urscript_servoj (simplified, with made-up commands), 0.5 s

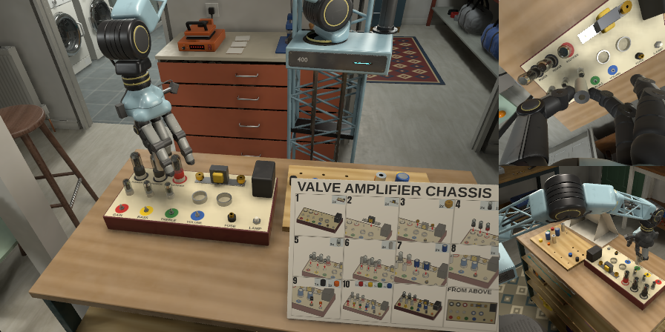R joints 54 53 50 84 -41 61 -61, 762 -320 213, 2 6 -100, 43 90 7, 20, tips 0 -23 174, 30 94 177, 0 20 176, -30 95 176. Torso joints 559. Base. Camera 1363 160 708, -74 -29 -61, -33 94 -5
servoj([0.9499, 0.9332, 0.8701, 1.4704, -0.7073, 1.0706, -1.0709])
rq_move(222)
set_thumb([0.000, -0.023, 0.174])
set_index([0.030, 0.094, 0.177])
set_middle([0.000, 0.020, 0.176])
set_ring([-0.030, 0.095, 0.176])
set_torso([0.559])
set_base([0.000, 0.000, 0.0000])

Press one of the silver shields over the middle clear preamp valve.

servoj([0.9527, 1.0131, 0.8358, 1.3623, -0.7313, 1.0817, -1.1485])
rq_move(247)
set_thumb([0.000, 0.006, 0.160])
set_middle([0.000, -0.023, 0.153])
